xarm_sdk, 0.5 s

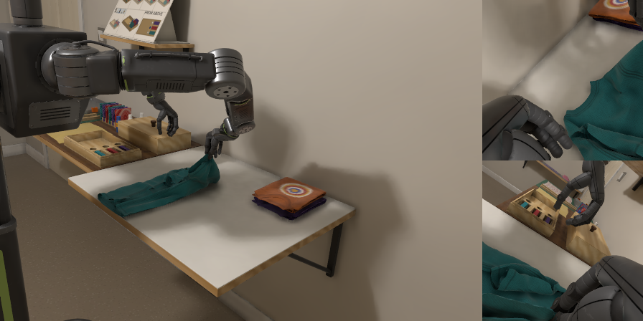R 537 -119 924, -8 19 -98, 21 96 17, 0, tips 13 38 105, 19 44 106, 3 41 106, -10 38 102, -24 40 92. L 514 94 954, -27 -9 -96, -93 28 24, 27, tips 13 -20 104, 17 -59 105, 3 -59 105, -10 -59 102, -23 -60 91. Base. Camera -312 -1037 1385, 69 63 -35, 69 -72 7
right.set_servo_cartesian([537.1, -119.1, 924.4, 170.0, -6.6, 168.7])
right.set_gripper_position(0)
right.move_thumb(12.9, 37.8, 104.6)
right.move_index(18.5, 44.4, 106.1)
right.move_middle(3.4, 40.6, 105.6)
right.move_ring(-10.5, 37.7, 101.9)
right.move_little(-23.6, 40.0, 92.1)
left.set_servo_cartesian([514.2, 93.6, 954.0, 165.9, -9.1, -104.4])
left.set_gripper_position(280)
left.move_thumb(12.7, -19.7, 104.2)
left.move_index(17.5, -58.7, 105.0)
left.move_middle(3.4, -59.0, 105.2)
left.move_ring(-10.2, -59.4, 102.0)
left.move_little(-23.1, -60.4, 91.5)
base.move(0.0, 0.0, 0.0)

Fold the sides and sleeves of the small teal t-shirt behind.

right.set_servo_cartesian([527.3, -118.3, 924.8, 169.8, -7.2, 169.2])
right.move_thumb(19.0, 77.7, 76.8)
right.move_index(15.0, 19.0, 92.1)
right.move_middle(4.5, 27.7, 97.8)
right.move_little(-23.5, 40.0, 92.1)
left.set_servo_cartesian([514.1, 93.6, 954.1, 165.9, -9.1, -104.4])
left.set_gripper_position(279)
left.move_thumb(12.7, -19.8, 104.2)
left.move_middle(3.3, -58.9, 105.2)
left.move_little(-23.6, -60.3, 92.0)
base.move(6.1, 0.0, 0.0)
